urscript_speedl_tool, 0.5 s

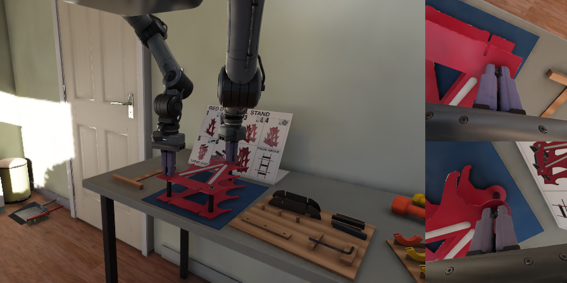R 82 302 994, 0 100 0, 84 0 55, 8. L -130 301 830, 1 100 0, -93 1 36, 7. Base. Camera 400, 1 24 97, 100 -4 0

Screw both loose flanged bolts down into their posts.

speedl(in_tool([0.000, 0.000, 0.000, 0.00, -0.01, -0.57]), a=5) # right
rq_move(192) # right
speedl(in_tool([-0.002, 0.000, 0.000, 0.00, 0.01, -0.56]), a=5) # left
rq_move(194) # left
set_base([0.000, 0.000, 0.000])
